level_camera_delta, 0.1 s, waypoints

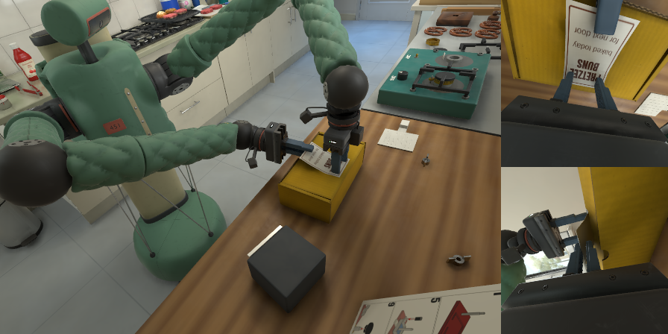R 87 479 581, 89 7 -45, -6 100 3, 8. L 158 489 531, 1 100 -1, 56 0 83, 40. Base. Camera 1402, -10 66 75, 99 15 0

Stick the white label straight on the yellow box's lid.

R479497510500500501501 L501505500500501501500 B499500500
